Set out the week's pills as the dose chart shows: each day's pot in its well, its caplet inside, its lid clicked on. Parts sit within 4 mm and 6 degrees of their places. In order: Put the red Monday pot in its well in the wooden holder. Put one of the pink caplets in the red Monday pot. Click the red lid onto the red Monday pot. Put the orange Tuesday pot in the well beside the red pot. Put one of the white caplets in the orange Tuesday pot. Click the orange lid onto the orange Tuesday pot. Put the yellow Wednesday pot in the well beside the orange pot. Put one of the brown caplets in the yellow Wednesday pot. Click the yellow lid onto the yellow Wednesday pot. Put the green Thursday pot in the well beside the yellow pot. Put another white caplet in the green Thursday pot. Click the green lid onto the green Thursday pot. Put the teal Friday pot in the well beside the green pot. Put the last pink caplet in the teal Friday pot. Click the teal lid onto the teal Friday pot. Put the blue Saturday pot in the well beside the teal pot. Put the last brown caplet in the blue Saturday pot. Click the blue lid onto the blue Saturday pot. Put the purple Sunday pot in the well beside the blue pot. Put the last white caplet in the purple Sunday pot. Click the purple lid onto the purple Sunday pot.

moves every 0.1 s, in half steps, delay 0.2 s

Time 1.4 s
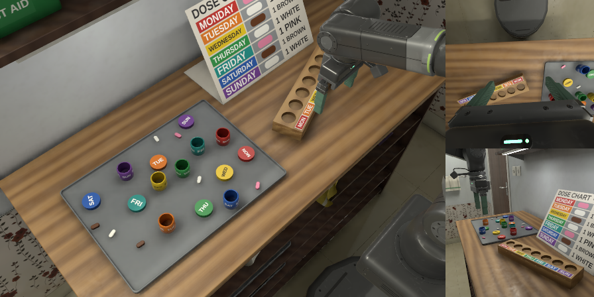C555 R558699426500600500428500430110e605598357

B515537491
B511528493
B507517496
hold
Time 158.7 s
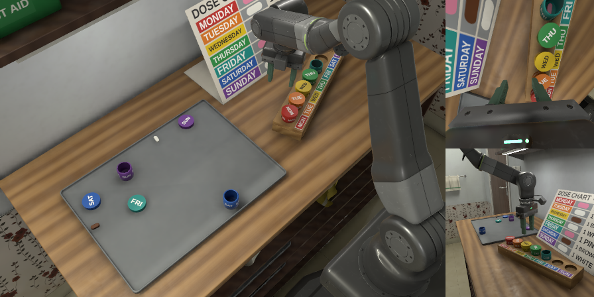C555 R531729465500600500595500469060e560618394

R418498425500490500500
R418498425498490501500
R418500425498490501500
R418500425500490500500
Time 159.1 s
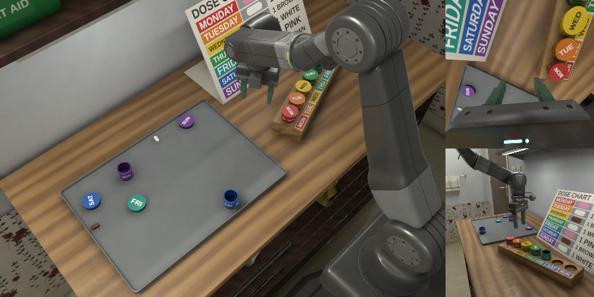C555 R515729451500600500597500475060e553616385

R418498425500488500500
R418498425498488501500
R419498427498490501500
R417498428498490501500
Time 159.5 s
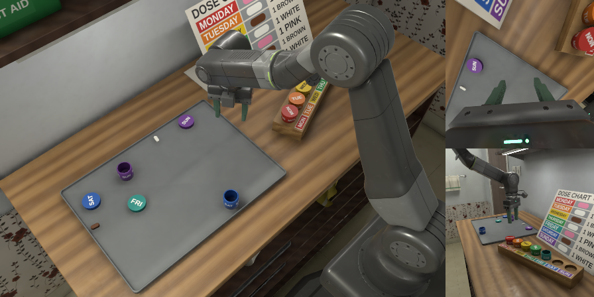C555 R495729433500600500599500484060e546617377

R418498425500490500500
R418500425501490502500
R419500427500490503500
R419498427498488501500
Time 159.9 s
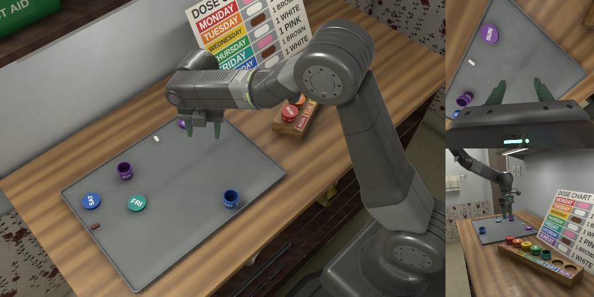C555 R479729419501600500600499490060e538619370

R419498427498488501500
R419500427500490500500
R421502430500490500500
R424506433498490501500
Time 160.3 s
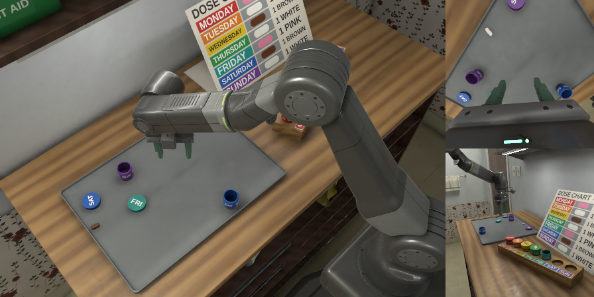C555 R459729402500600500600500499060e529624363

R433512438498492501500
R445522449500494503500
R458528460501494502500
R476530476
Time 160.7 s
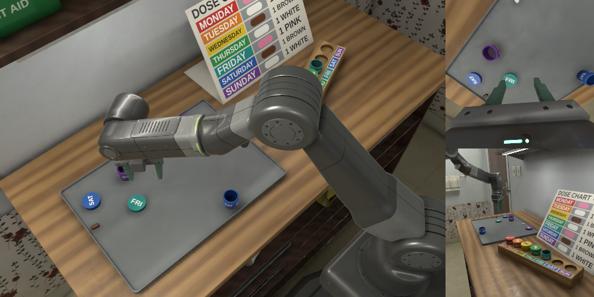C555 R445731390500600500600500505060e520631357

R490526490498498501500
R499514498
hold
hold
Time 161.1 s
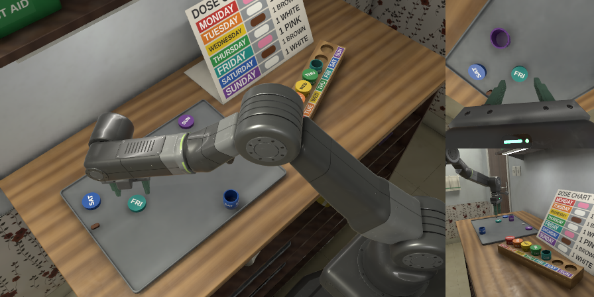C555 R440738385500600500600500507060e516634356

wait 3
R506498501
hold
hold
R503498500
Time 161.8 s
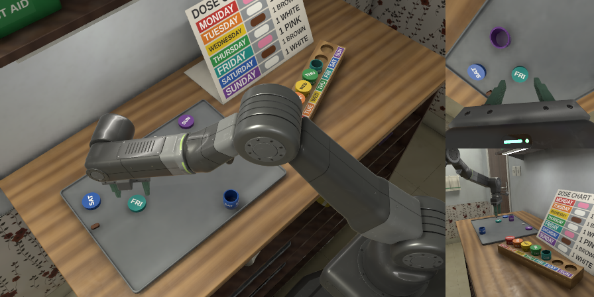C555 R440738385500600500600500507060e516634356

hold
R503502500
R502520499
R502540499
R502550499
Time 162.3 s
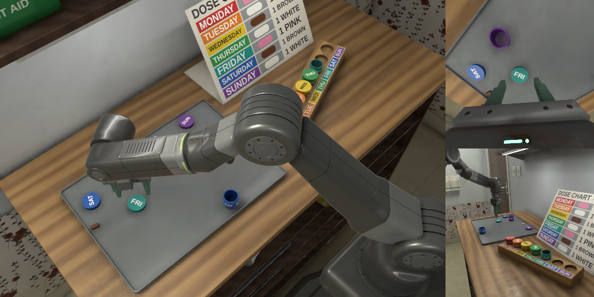C555 R440741385500600500600500507060e515635356

R502548499
R502538499
R504526499
R503512500
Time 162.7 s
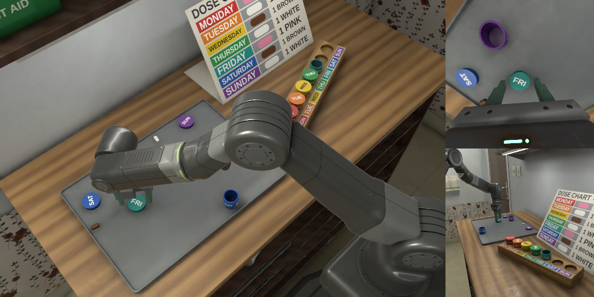C555 R440750385500600500600500507060e512639357

R503502500
hold
R503498500500500500460
R503498500500500500460
R503498500500500500460
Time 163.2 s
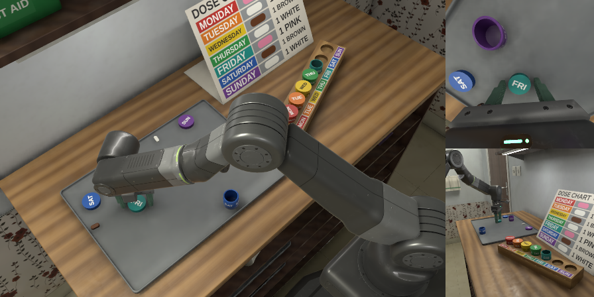C555 R440752385500600500600500507060e511640357

R502498499500500500460
R502498499500500500490
R503498500500500500490
R503496500500500500490
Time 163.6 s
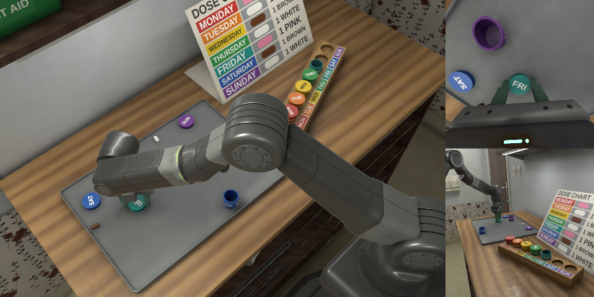C555 R440752385500600500600500507046e511640357

hold
hold
hold
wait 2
R503476500
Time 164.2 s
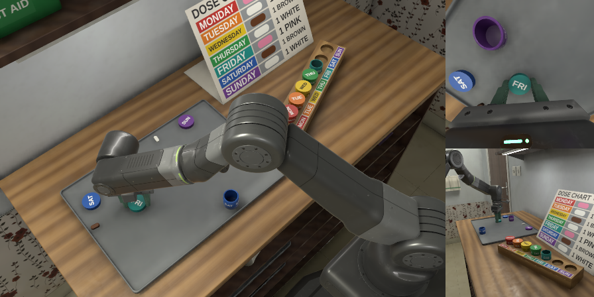C555 R440752385500600500600500507046e511640357

R503450500
R504430502
R509426505
R521430517500502500500
R536442530500504500500
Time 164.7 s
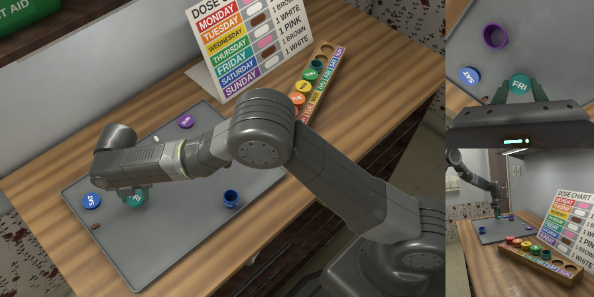C555 R440741385500600500600500507046e516634356

R554458546500508500500
R570472559500510500500
R579486567500510500500
R584494571500510500500
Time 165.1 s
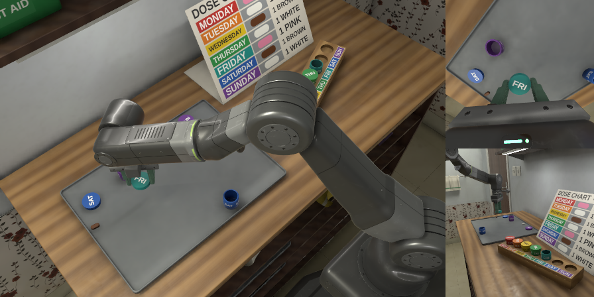C555 R451730395500600500600500502046e525626360

R586498572502510499500
R586498572502510499500
R586498572500510500500
R586498572500510500500
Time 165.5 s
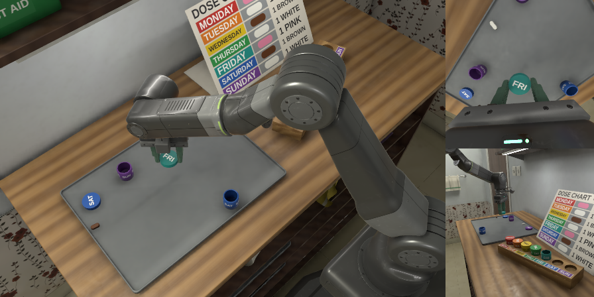C555 R469729410500600500600500495046e534621367

R586498572502510499500
R586498572502510499500
R586498572500510500500
R586498572500512500500
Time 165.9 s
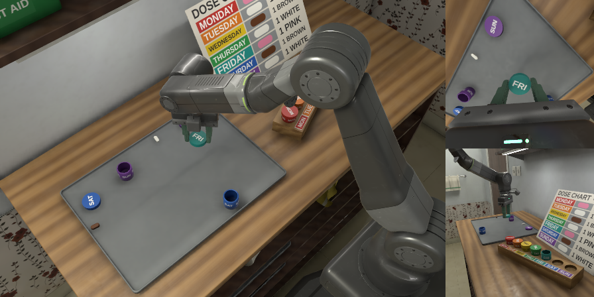C555 R484729424500600500599500488046e542617374

R586498572502512499500
R584498571502510499500
R584498571500510500500
R584498571500510500500
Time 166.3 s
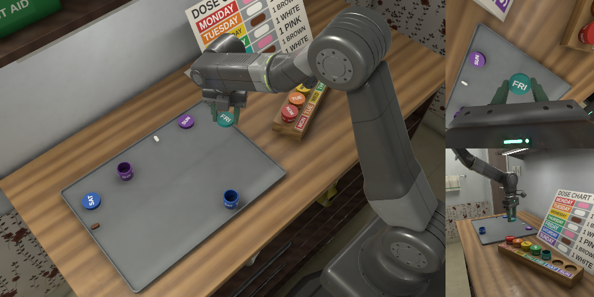C555 R505729442500600500598500479046e550616382

R583498572502510499500
R583500572502510499500
R584500571502510499500
R584498571500510500500
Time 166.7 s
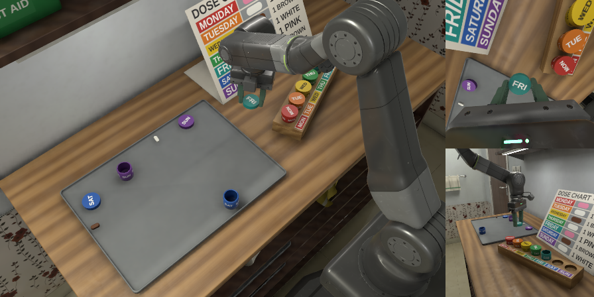C555 R520729456500600500596500473046e557617390

R584498571500510500500
R584498571502512499500
R583498572502512499500
R584498571500510500500
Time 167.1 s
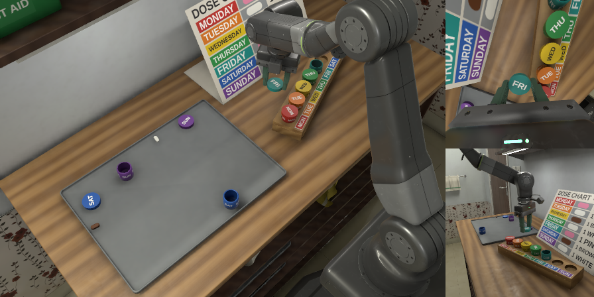C555 R538729471499600499594500466046e564620399

R583500569500510500500
R579500567502510499500
R570502559502508499500
R560506550502508499500
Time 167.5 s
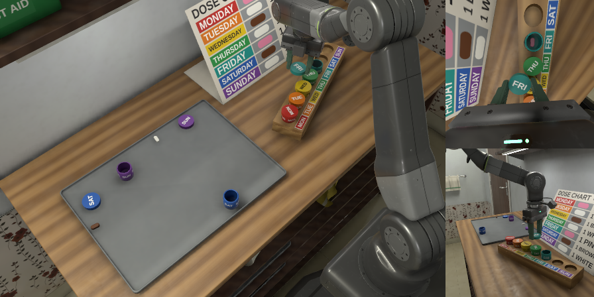C555 R558729489499600500590500457046e571625409

R544512536502506499500
R530516525
R513520510500502500500
R504520502
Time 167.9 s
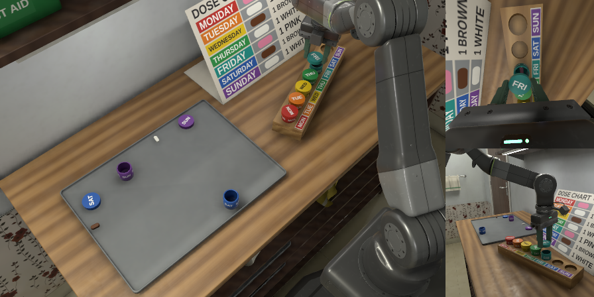C555 R568732498500600500589500454046e575630416

R500512497
hold
hold
R500498497
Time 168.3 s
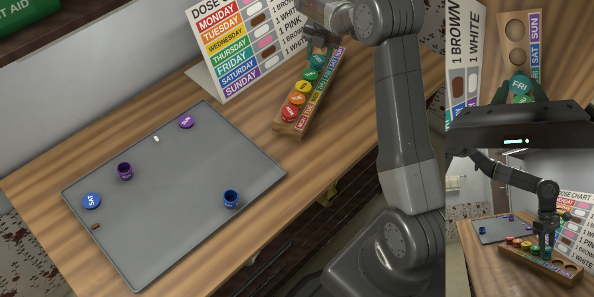C555 R569735498500600500588500453046e575631417

hold
R499498496
R498498494
hold
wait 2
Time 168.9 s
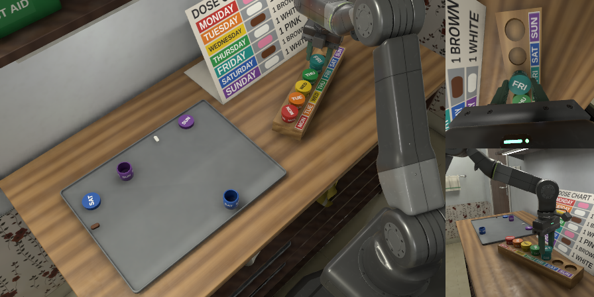C555 R568735498500600500588500453046e575631417

R499506498
R500514497
R500518497
R500516497
R500516497
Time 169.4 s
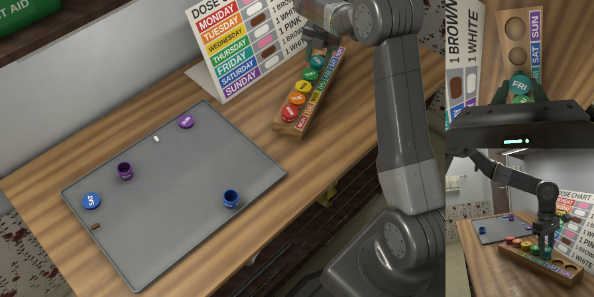C555 R568738498500600499588500453046e574632418

R500516497
R499518498
R499514498
R499508498
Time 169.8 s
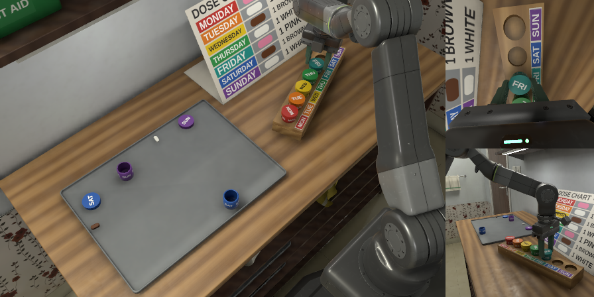C555 R568739498500600500588500453046e574633419

R500500497
R500496497
R500492497
hold
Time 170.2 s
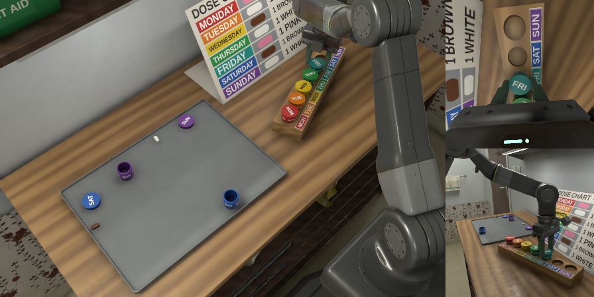C555 R568739498500600500588500453046e574632418

R500492497
hold
hold
hold
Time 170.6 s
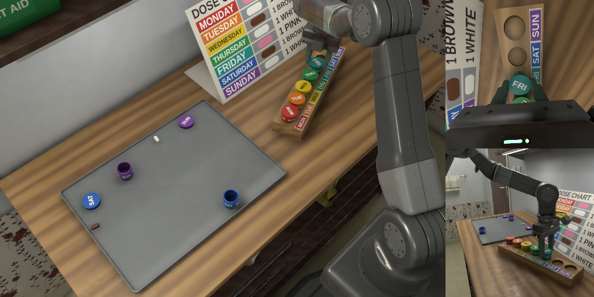C555 R568738498500600500588500453046e574632418

R498504497
R499508496500500500512
hold
hold
